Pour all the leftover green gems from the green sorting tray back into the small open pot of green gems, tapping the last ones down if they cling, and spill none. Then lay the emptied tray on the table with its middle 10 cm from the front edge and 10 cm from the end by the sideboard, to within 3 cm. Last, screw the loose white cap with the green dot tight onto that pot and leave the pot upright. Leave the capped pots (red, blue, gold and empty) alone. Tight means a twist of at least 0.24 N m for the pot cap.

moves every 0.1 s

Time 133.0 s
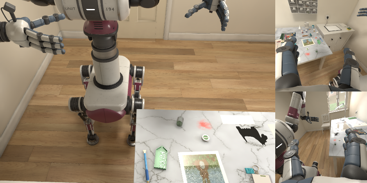C545 R439582406598507518517513402126t500425645i523574647m500574647r477574647e334550453 L570597455458529414409496542126t500576645i523426647m500426647r477426647e556522466

Lt500499500i500501500m500501500r500501500
L500501499t500491500i500509500m500509500r500509500
L499502498t500488500i500512500m500512500r500512500
L499502498t500489500i500511500m500511500r500511500
Lt500491500i500511500m500511500r500511500
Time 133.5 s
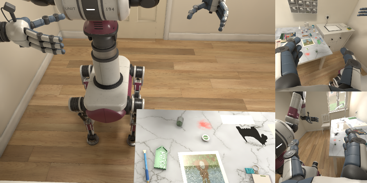C545 R439582406598507518517513402126t500425645i523574647m500574647r477574647e334550453 L569597454458529414409496542110t500565645i523438647m500438647r477438647e556522465

Lt500493500i500511500m500511500r500511500
Lt500494500i500511500m500511500r500511500
Lt500494500i500511500m500511500r500511500
Lt500493499i500511500m500511500r500511500
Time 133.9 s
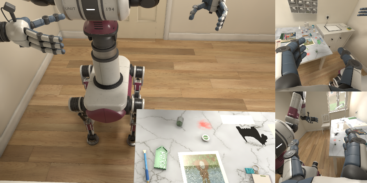C545 R439582406598507518517513402126t500425645i523574647m500574647r477574647e334550453 L569597454458529414409496542090t500558646i523450647m500450647r477450647e556522465

Lt500492499i500511500m500511500r500511500
L500501498t500491500i500504500m500504500r500504500
L502503495501499500500t500490500i500505500m500505500r500505500
L506506491501498500500t500490500i500504500m500504500r500504500
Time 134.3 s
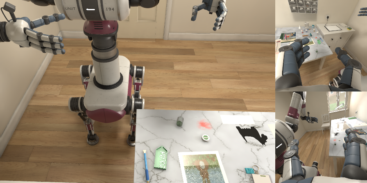C545 R439582406598507518517513402126t500425645i523574647m500574647r477574647e334550453 L569597454459529414409496542074t500550645i523459647m500459647r477459647e556522465

L509510486501498499500t500490500e502503497
L512514482502496499500t500495499i500504499m500504499r500504499e502503496
L514516477503495500500t500498500i500501500m500501500r500501500e502505494
L516519471503493500500t500495500i500503500m500503500r500503500e502507491
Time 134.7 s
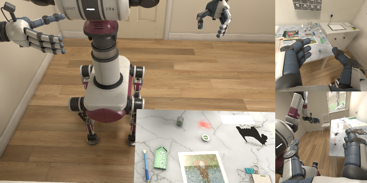C545 R439582406598507518517513402126t500425645i523574647m500574647r477574647e334550453 L574602447462531413408495538060t500541645i523463646m500463646r477463646e557524463

L517522465503491501500t500498500i500499500m500499500r500499500e502508489
L519523460502489502500e502508489
L520524456502488503500i500499500m500499500r500499500e502510488
L519526452502485505500
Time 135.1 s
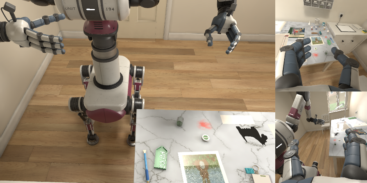C545 R439582406598507518517513402126t500425645i523574647m500574647r477574647e334550453 L582613429474534409403491524058t500539645i523463647m500463647r477463647e558528458

L518527448502483508500
L516527446501480511500
L514528445501478514500
L510529445501476518500e501515484
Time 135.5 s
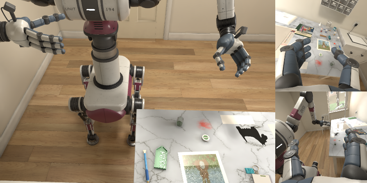C545 R439582406598507518517513402126t500425645i523574647m500574647r477574647e334550453 L589623409491533406402478502058t500539645i523463647m500463647r477463647e560534452

L505531447501474522500e500516483
L498533450501473526500e500516484
L491536453501471530500e499516484
L483538457501470534500e499515485
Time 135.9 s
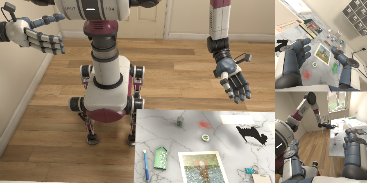C545 R439582406598507518517513402126t500425645i523574647m500574647r477574647e334550453 L590638384517536408426443464058t500539645i523463647m500463647r477463647e560541445

L474538462502470537500e498517485
L465537466503471538500e497515486
L456534470504473539500e497513488
L448530473505475539500e497512489
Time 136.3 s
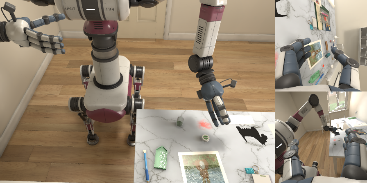C545 R439582406598507518517513402126t500425645i523574647m500574647r477574647e334550453 L576654370529553420487420442058t500539645i523463647m500463647r477463647e559547439

L442525475506477537500e498512490
L441517475505479535500e497512491
L444510475504481532500e497512491
L451502474502482528500e500513493
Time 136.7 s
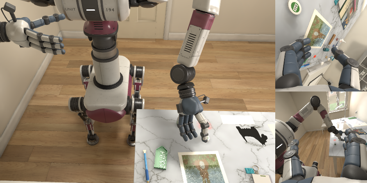C545 R439582406598507518517513402126t500425645i523574647m500574647r477574647e334550453 L554663361522570432539430440058t500539645i523463647m500463647r477463647e557553435

L460498477502482523500e501513494
L471498480502481519500e499515492
L479500483503482515500e498514492
L485501487505483512500e500514494
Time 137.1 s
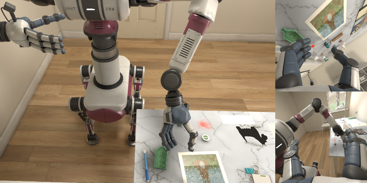C545 R439582406598507518517513402126t500425645i523574647m500574647r477574647e334550453 L537663351516579441576452457058t500539645i523463647m500463647r477463647e557558431

L488501492506484511500e501514495
L489503497508485510500e500513495
L489505500509486510500e500513495
L488504501509488510500e500511496
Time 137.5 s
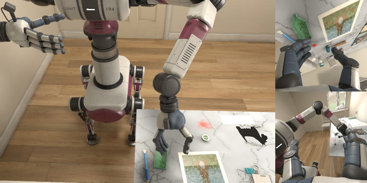C545 R439582406598507518517513402126t500425645i523574647m500574647r477574647e334550453 L532664349515587454591469471058t500539645i523463647m500463647r477463647e556564429

L488503503509490509500e500510497
L487502504509492509500e500510497
L487502504508494509500
L488502504507495508500
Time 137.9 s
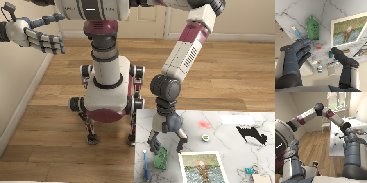C545 R439582406598507518517513402126t500425645i523574647m500574647r477574647e334550453 L526665351508594467597485480058t500539645i523463647m500463647r477463647e556568428

L490500503505496506500
L491500503504497505500
L494500502503498504500
hold
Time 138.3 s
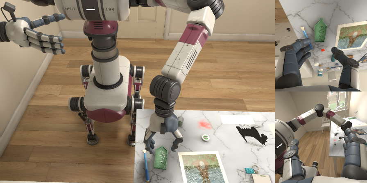C545 R439582406598507518517513402126t500425645i523574647m500574647r477574647e334550453 L522665352502596474598493484058t500539645i523463647m500463647r477463647e556570427

L499500500
hold
hold
L500501500501500500500
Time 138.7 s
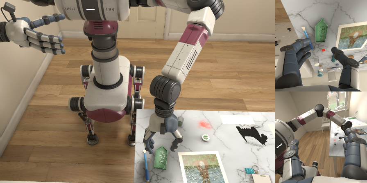C545 R439582406598507518517513402126t500425645i523574647m500574647r477574647e334550453 L522665352502597474599494484058t500539645i523463647m500463647r477463647e556570427

L500507501504500500500
L501515501508501501500
L502521500511500501500
L502523500512500501500
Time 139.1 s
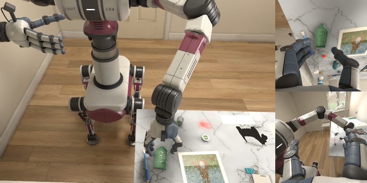C545 R439582406598507518517513402126t500425645i523574647m500574647r477574647e334550453 L523671353501599484599496483058t500539645i523463647m500463647r477463647e554575424

L500522501512500501500
L501521501510500500500
L501519501507500500500
L500518501504501500500
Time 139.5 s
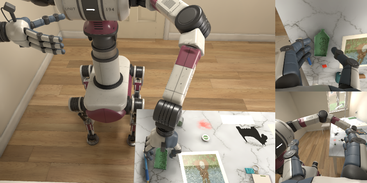C545 R439582406598507518517513402126t500425645i523574647m500574647r477574647e334550453 L523681353500600500599500483058t500539645i523463647m500463647r477463647e547585420

L500515500
L500512500500500500500
L500506500
hold
hold
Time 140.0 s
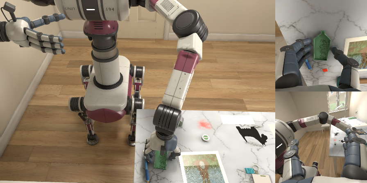C545 R439582406598507518517513402126t500425645i523574647m500574647r477574647e334550453 L523684353500600500598500482058t500539645i523463647m500463647r477463647e546588420

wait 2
Lt500495500i500505500m500505500r500505500
hold
Lt500495500i500505500m500505500r500505500
Lt500495500i500505500m500505500r500505500
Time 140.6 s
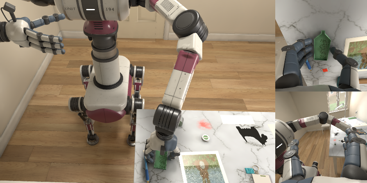C545 R439582406598507518517513402126t500425645i523574647m500574647r477574647e334550453 L523684353500600500598500482051t500535645i523467647m500467647r477467647e546588420

Lt500495500i500505500m500505500r500505500
Lt500495500i500505500m500505500r500505500
Lt500495500i500505500m500505500r500505500
Lt500499500i500505500m500505500r500505500
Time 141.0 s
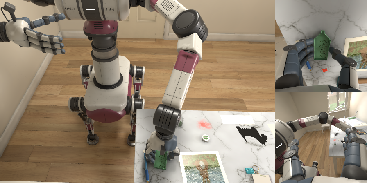C545 R439582406598507518517513402126t500425645i523574647m500574647r477574647e334550453 L523684353500600500598500482042t500532645i523472647m500472647r477472647e546588420

Lt500498499i500501500m500501500r500501500
Lt500494498i500501499m500501499r500501499
hold
Lt500494499
Li500502500m500502500r500502500
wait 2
L500496500
L500489500500503500500
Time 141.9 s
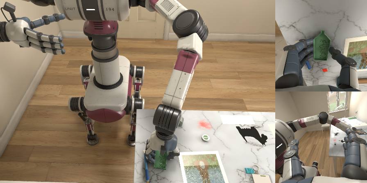C545 R439582406598507518517513402126t500425645i523574647m500574647r477574647e334550453 L523684353500600500598500482042t500531645i523471646m500471646r477472646e546588420

L501480501500511500500
L503475503500520500500
L505473506500530500500
L508473509500538500500
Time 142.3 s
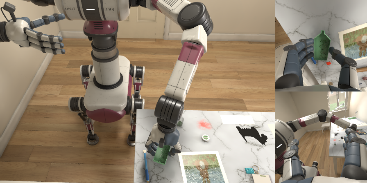C545 R439582406598507518517513402126t500425645i523574647m500574647r477574647e334550453 L524674355500600500590500456042t500531645i523471647m500471647r477471647e550582422

L509476511500543500500
L509479512500545500500
L510484512501546500500
L510487513501546500500
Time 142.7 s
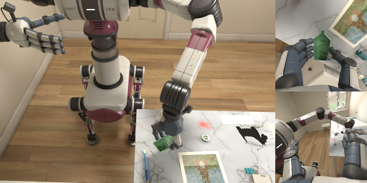C545 R439582406598507518517513402126t500425645i523574647m500574647r477574647e334550453 L528665360500600500545500411042t500531645i523471647m500471647r477471647e558577427

L510491513500546500500
L511495513500546500500
L511498513500547500500
L510500513500546500500
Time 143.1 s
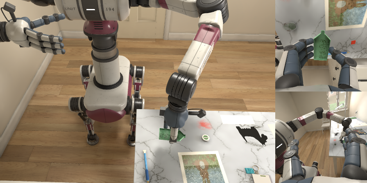C545 R439582406598507518517513402126t500425645i523574647m500574647r477574647e334550453 L533662365500600500479500402042t500531645i523471647m500471647r477471647e566576432

L510500513500546500500
L511500514500546500500
L512501514497546499500
L511501514494545499500
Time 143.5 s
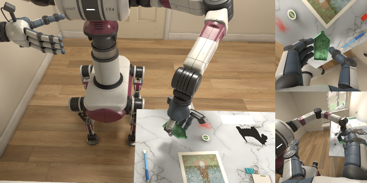C545 R439582406598507518517513402126t500425645i523574647m500574647r477574647e334550453 L537663371500600498422499437042t500531645i523471647m500471647r477471647e572577438

L511501514491545499500
L511501514488544498500
L511502515484542496500
L510502514482540494500
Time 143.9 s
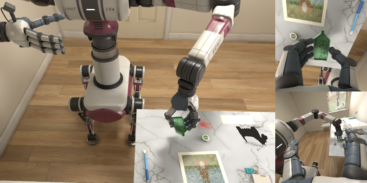C545 R439582406598507518517513402126t500425645i523574647m500574647r477574647e334550453 L542663376497598481400497497042t500531645i523471647m500471647r477471647e583578451

L508502513482535493500
L507502511483530493500
L506502508485523494500
L505503506488516495500
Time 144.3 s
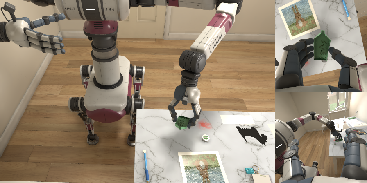C545 R439582406598507518517513402126t500425645i523574647m500574647r477574647e334550453 L545664380493591459409511540042t500531645i523471647m500471647r477471647e592582465

L502502504493508498500
hold
L501500500500500500500
hold
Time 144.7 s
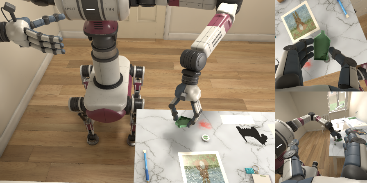C545 R439582406598507518517513402126t500425645i523574647m500574647r477574647e334550453 L546664381492588454413516546042t500531645i523471647m500471647r477471647e593584469

hold
hold
hold
hold
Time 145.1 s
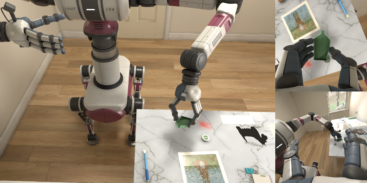C545 R439582406598507518517513402126t500425645i523574647m500574647r477574647e334550453 L546664381492588454413516546042t500531645i523471647m500471647r477471647e593584469

L498500500497503499500
L497500500493506498500
L497500502490508496500
L497500505488509495500
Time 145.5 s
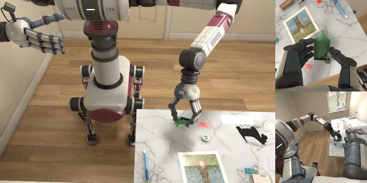C545 R439582406598507518517513402126t500425645i523574647m500574647r477574647e334550453 L545664381491584447417523550042t500531645i523471647m500471647r477471647e594585471

L495501508487510495500
L494502509486511494500
L495502509485512492500
L495503509486511492500
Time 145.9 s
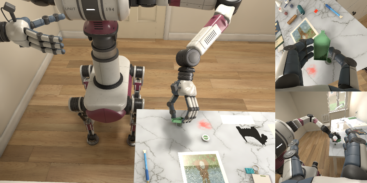C545 R439582406598507518517513402126t500425645i523574647m500574647r477574647e334550453 L543664384489573433428541556042t500531645i523471647m500471647r477471647e596589479

L496503509486509493500
L497502508487507495500
L499501507488504497500
L500500505489502499500
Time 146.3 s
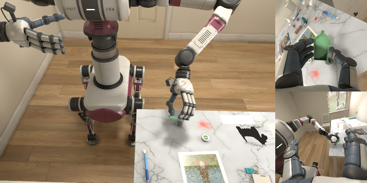C545 R439582406598507518517513402126t500425645i523574647m500574647r477574647e334550453 L541665388487560421438557554042t500531645i523471647m500471647r477471647e597592484

L500499504490501500500
L500499504491501501500
L501499503491500501500
L501500503491500501500
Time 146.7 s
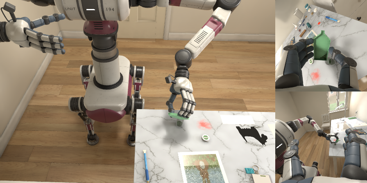C545 R439582406598507518517513402126t500425645i523574647m500574647r477574647e334550453 L541664389485549414438563546042t500531645i523471647m500471647r477471647e598593487

L501500503492500501500
L501500504492500502500
L501500504492500502500
L500500503492500501500
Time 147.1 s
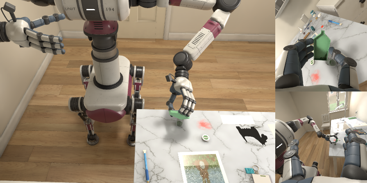C545 R439582406598507518517513402126t500425645i523574647m500574647r477574647e334550453 L542664391484538409436566539042t500531645i523471647m500471647r477471647e598594487

L500500503492500501500
L500500503491500501500
L501501504491500501500
L501501504492500501500
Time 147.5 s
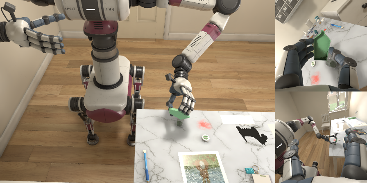C545 R439582406598507518517513402126t500425645i523574647m500574647r477574647e334550453 L542664392484526405435570530042t500531645i523471647m500471647r477471647e597595484

L501501503492500501500
L500501503492500502500
L500502504492500502500
L500502504492500501500
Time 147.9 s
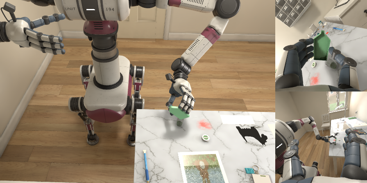C545 R439582406598507518517513402126t500425645i523574647m500574647r477574647e334550453 L542664394483514402433571522042t500531645i523471647m500471647r477471647e596597480

L501502503492500501500
L501501503491500501500
L501502503491500501500e496510490
L500502504492500502500
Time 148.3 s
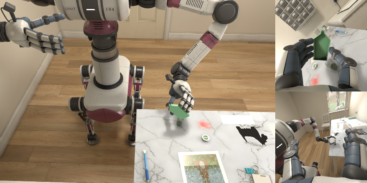C545 R439582406598507518517513402126t500425645i523574647m500574647r477574647e334550453 L542664395483501402432572513042t500531645i523471647m500471647r477471647e595600475

L500502504492500502500
L501502503492499501500
L501503503492499501500
L500503503492500501500
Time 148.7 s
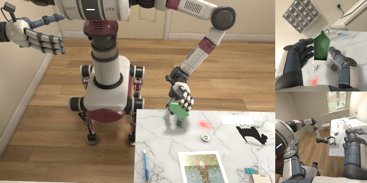C545 R439582406598507518517513402126t500425645i523574647m500574647r477574647e334550453 L543665397483490402430572504042t500531645i523471647m500471647r477471647e592604471

L500503503492500501500
L500502503492500501500
L501503503492500502500
L501503503492500502500
